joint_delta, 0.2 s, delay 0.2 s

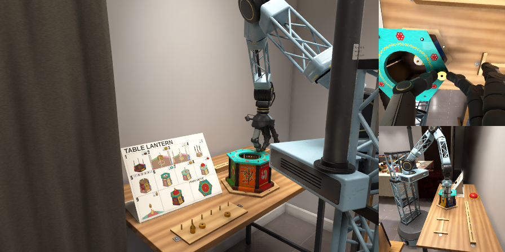R joints -37 40 -45 122 49 38 23, 605 3 978, 0 0 -100, 41 -91 0, 18, tips 0 -22 176, 30 99 175, 0 20 178, -30 100 175. Torso joints 601. Base. Camera -551 698 1377, 94 -26 -21, -27 -96 -2

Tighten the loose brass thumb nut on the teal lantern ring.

R434554407501589561891485t500506498i500500500m500488495r500500500 T501 B500500500
